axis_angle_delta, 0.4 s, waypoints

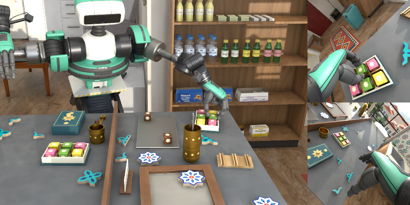R 445 -396 229, 0 0 -100, 100 0 0, 96, tips 15 -12 123, 21 106 124, 4 106 125, -13 107 122, -28 104 102. L 685 309 43, -4 -10 -99, -48 -87 10, 26, tips 14 -27 124, 24 -68 125, 6 -69 125, -10 -43 55, -22 -42 51. Base. Camera 1724 -333 602, -86 33 -39, 35 93 0

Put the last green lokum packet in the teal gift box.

right position: 0.0 0.0 0.0; thumb: 0.0 0.0 0.0
left position: 0.0 0.1 0.0; gripper: 3.1; thumb: 0.0 0.2 0.0; index: 0.0 -0.3 0.0; middle: 0.0 -0.3 0.0; ring: 0.1 0.0 0.0; little: 0.1 0.0 0.1
base: 0.1 0.0 0.0
